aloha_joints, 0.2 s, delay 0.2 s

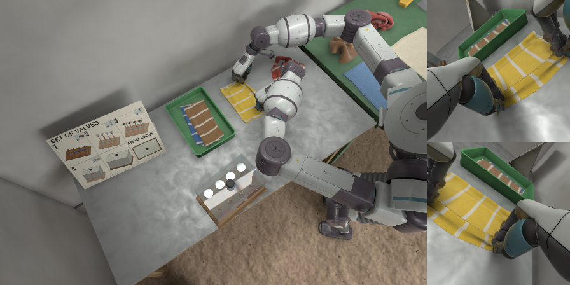R joints 114 65 -81 90 104 -56 -32, 799 -381 21, 0 0 -100, 65 76 0, 0, tips 20 47 154, 30 59 154, 6 61 154. L joints 127 -6 -97 91 65 -108 132, 658 -255 21, -1 0 -100, -78 -62 1, 0, tips 20 -47 154, 28 -65 156, 5 -62 154. Torso joints 290. Base. Camera 611 542 1268, 17 -39 -91, -96 -27 -6
[2.213, -0.098, -1.702, 1.587, 1.128, -1.886, 2.306, 0.00, 0.020, -0.047, 0.154, 0.028, -0.065, 0.156, 0.005, -0.062, 0.154, 1.992, 1.142, -1.412, 1.568, 1.811, -0.973, -0.550, 0.00, 0.020, 0.047, 0.154, 0.030, 0.059, 0.154, 0.006, 0.061, 0.154, 0.290, 0.000, 0.000, 0.000]

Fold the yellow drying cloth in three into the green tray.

[2.224, -0.096, -1.687, 1.590, 1.136, -1.901, 2.298, 0.00, 0.025, -0.082, 0.140, 0.029, -0.041, 0.145, 0.006, -0.053, 0.149, 2.002, 1.146, -1.402, 1.578, 1.808, -0.991, -0.537, 0.00, 0.025, 0.080, 0.140, 0.029, 0.041, 0.146, 0.007, 0.053, 0.150, 0.290, 0.000, 0.000, 0.000]
